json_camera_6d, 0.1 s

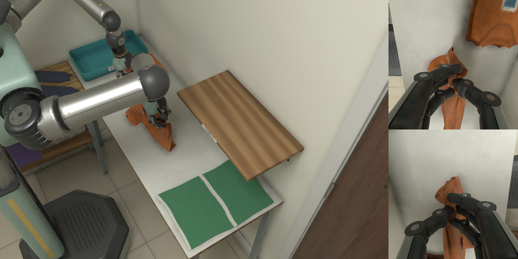R -134 -32 1552, 16 62 77, -84 49 -22, 0, tips 0 -8 144, 23 0 144, 0 10 148, -23 -2 145. L -291 -232 1708, 10 57 82, 84 -49 24, 2, tips 0 7 144, 23 4 144, 0 -13 147, -23 -2 145. Base. Camera 2130, 1 -62 -78
{"right": {"position": [-0.134, -0.032, 1.552], "rotation": [0.518, 0.608, -0.602, -0.840, 0.494, -0.224], "gripper": 0.000, "thumb": [0.000, -0.008, 0.144], "index": [0.023, 0.000, 0.144], "middle": [0.000, 0.010, 0.148], "ring": [-0.023, -0.002, 0.145]}, "left": {"position": [-0.291, -0.232, 1.708], "rotation": [-0.534, -0.662, 0.526, 0.840, -0.487, 0.239], "gripper": 0.002, "thumb": [0.000, 0.007, 0.144], "index": [0.023, 0.004, 0.144], "middle": [0.000, -0.013, 0.147], "ring": [-0.023, -0.002, 0.145]}, "base": [0.000, 0.000, 0.000]}

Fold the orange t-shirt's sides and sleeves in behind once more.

{"right": {"position": [-0.124, -0.031, 1.563], "rotation": [0.515, 0.600, -0.613, -0.837, 0.507, -0.207], "gripper": 0.000, "thumb": [0.000, 0.001, 0.139], "index": [0.023, -0.001, 0.144], "middle": [0.000, 0.001, 0.144], "ring": [-0.023, -0.004, 0.144]}, "left": {"position": [-0.282, -0.232, 1.718], "rotation": [-0.534, -0.658, 0.531, 0.837, -0.500, 0.222], "gripper": 0.000, "thumb": [0.000, -0.002, 0.140], "index": [0.023, 0.005, 0.144], "middle": [0.000, -0.006, 0.144], "ring": [-0.023, 0.001, 0.144]}, "base": [0.000, 0.000, 0.000]}
